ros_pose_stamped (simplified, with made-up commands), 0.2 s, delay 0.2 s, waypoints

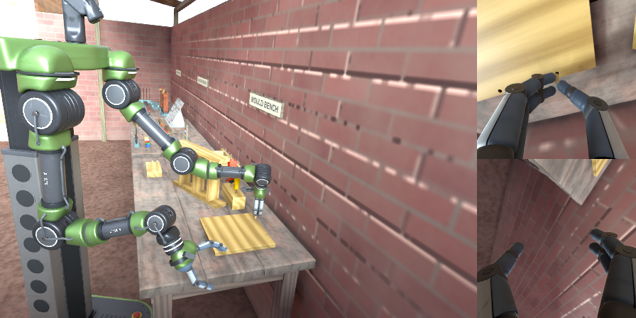R 556 -219 114, 81 30 -50, 17 69 70, 104, tips 0 -61 145, 12 60 147, -12 60 147. L 695 272 59, 0 0 -100, 0 100 0, 1, tips 0 9 146, 12 -10 147, -12 -8 146. Base. Camera 626 -1017 745, -3 95 -31, 99 6 8
right_pose: {position: {x: 0.5557, y: -0.2191, z: 0.1143}, orientation: {x: 0.251, y: 0.828, z: 0.303, w: 0.400}}
right_gripper: {position: 0.1038}
right_thumb: {thumb_x: 0.0000, thumb_y: -0.0611, thumb_z: 0.1454}
right_index: {index_x: 0.0115, index_y: 0.0599, index_z: 0.1469}
right_middle: {middle_x: -0.0115, middle_y: 0.0597, middle_z: 0.1466}
left_pose: {position: {x: 0.6945, y: 0.2716, z: 0.0593}, orientation: {x: 0.001, y: -1.000, z: -0.002, w: 0.001}}
left_gripper: {position: 0.0008}
left_thumb: {thumb_x: 0.0000, thumb_y: 0.0093, thumb_z: 0.1456}
left_index: {index_x: 0.0115, index_y: -0.0096, index_z: 0.1471}
left_middle: {middle_x: -0.0115, middle_y: -0.0076, middle_z: 0.1462}
base: {forward: 0.0000, left: 0.0000, turn_left: 0.000}

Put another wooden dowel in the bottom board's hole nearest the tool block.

right_pose: {position: {x: 0.5555, y: -0.2193, z: 0.1144}, orientation: {x: 0.251, y: 0.828, z: 0.303, w: 0.400}}
right_gripper: {position: 0.1042}
right_thumb: {thumb_x: 0.0000, thumb_y: -0.0605, thumb_z: 0.1459}
right_index: {index_x: 0.0115, index_y: 0.0602, index_z: 0.1469}
right_middle: {middle_x: -0.0115, middle_y: 0.0600, middle_z: 0.1465}
left_pose: {position: {x: 0.6953, y: 0.2734, z: 0.0592}, orientation: {x: 0.001, y: -1.000, z: -0.002, w: 0.000}}
left_gripper: {position: 0.0000}
left_thumb: {thumb_x: 0.0000, thumb_y: 0.0071, thumb_z: 0.1458}
left_index: {index_x: 0.0115, index_y: -0.0075, index_z: 0.1463}
left_middle: {middle_x: -0.0115, middle_y: -0.0077, middle_z: 0.1462}
base: {forward: 0.0003, left: 0.0002, turn_left: -0.001}
